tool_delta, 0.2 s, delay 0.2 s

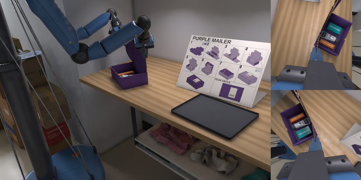R 21 361 1207, 0 84 54, 100 -4 6, 2. L -97 362 1512, 37 84 -40, -78 4 -63, 2. Base. Camera 559, -4 43 90, 100 9 0

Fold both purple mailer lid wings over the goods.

R502469506470503538498 L503531506530504462498 B500500500
